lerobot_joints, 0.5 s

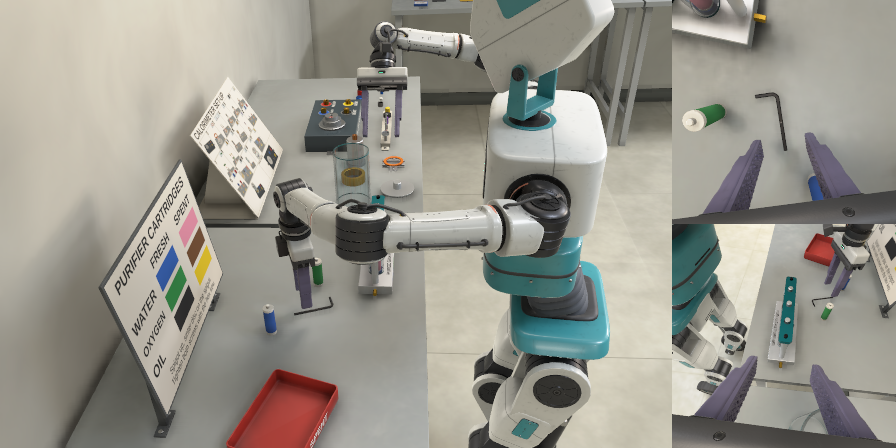R joints 107 73 -93 92 -45 91 109, 418 -285 259, -7 65 -76, 99 11 0, 70. L joints 99 27 -110 82 -80 75 -100, 524 144 59, 0 0 -100, -46 89 0, 56. Torso joints 379. Base. Camera 136 1225 995, 22 -80 -55, -97 -23 -6
{"right_j1.pos": 107.4, "right_j2.pos": 73.0, "right_j3.pos": -93.3, "right_j4.pos": 92.1, "right_j5.pos": -44.8, "right_j6.pos": 91.5, "right_j7.pos": 108.6, "right_grip.pos": 55, "left_j1.pos": 98.7, "left_j2.pos": 26.9, "left_j3.pos": -110.0, "left_j4.pos": 82.3, "left_j5.pos": -79.7, "left_j6.pos": 75.4, "left_j7.pos": -100.2, "left_grip.pos": 43, "t1.pos": 378.7, "forward.pos": 0.0, "left.pos": 0.0, "turn_left.pos": 0.0}

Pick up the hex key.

{"right_j1.pos": 107.3, "right_j2.pos": 73.1, "right_j3.pos": -93.4, "right_j4.pos": 92.2, "right_j5.pos": -44.8, "right_j6.pos": 91.4, "right_j7.pos": 108.2, "right_grip.pos": 55, "left_j1.pos": 96.4, "left_j2.pos": 25.7, "left_j3.pos": -112.4, "left_j4.pos": 81.0, "left_j5.pos": -80.7, "left_j6.pos": 71.7, "left_j7.pos": -100.2, "left_grip.pos": 14, "t1.pos": 380.3, "forward.pos": -0.1, "left.pos": 0.0, "turn_left.pos": 0.0}
